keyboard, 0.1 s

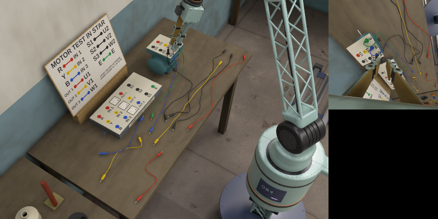R 46 1237 1400, -31 94 -10, 34 1 -94, 24. Base. Camera 2281, 0 78 62, 100 1 0

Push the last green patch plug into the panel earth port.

> a3 f1 s10 e4 l2
